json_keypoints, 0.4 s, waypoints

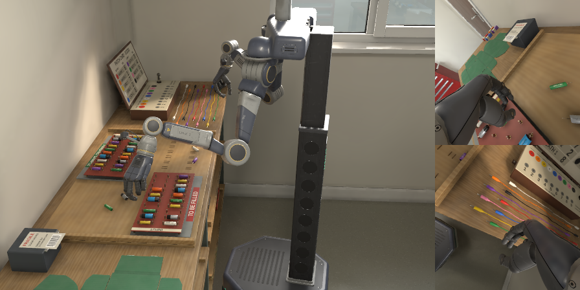R 344 -378 134, -43 0 -90, 90 0 -43, 20, tips 15 30 124, 24 64 125, 6 64 125, -10 40 66, -21 39 59. L 437 557 99, 0 0 -100, -17 -98 0, 16, tips 14 -31 124, 23 -62 126, 6 -62 125, -10 -41 66, -21 -39 59. Base. Camera -183 1812 965, 23 -87 -44, -97 -25 -1
{"right": {"points": [394.8, -378.1, 243.0, 325.5, -378.2, 143.0, 361.5, -378.1, 125.9], "thumb": [15.4, 29.5, 124.2], "index": [23.7, 64.4, 125.4], "middle": [6.3, 64.4, 125.5], "ring": [-10.2, 40.2, 65.9], "little": [-21.2, 39.3, 59.3]}, "left": {"points": [437.5, 556.5, 218.5, 433.9, 538.7, 98.5, 440.2, 574.3, 98.5], "thumb": [14.4, -31.1, 124.5], "index": [23.3, -62.3, 125.7], "middle": [6.3, -62.3, 124.9], "ring": [-9.6, -40.6, 65.6], "little": [-21.3, -38.9, 59.4]}, "base": [0.0, 0.0, 0.000]}

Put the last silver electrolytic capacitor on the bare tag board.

{"right": {"points": [394.7, -378.5, 243.0, 325.5, -378.5, 143.0, 361.5, -378.3, 126.0], "thumb": [15.3, 28.7, 123.9], "index": [23.6, 64.6, 125.4], "middle": [6.3, 65.0, 125.8], "ring": [-10.2, 40.2, 65.8], "little": [-20.9, 39.3, 59.3]}, "left": {"points": [506.8, 470.9, 181.9, 497.1, 455.4, 61.9, 517.5, 485.8, 61.9], "thumb": [14.4, -31.2, 124.5], "index": [23.3, -62.2, 125.8], "ring": [-9.6, -40.6, 65.8], "little": [-21.1, -38.9, 59.5]}, "base": [-0.1, 0.0, 0.000]}
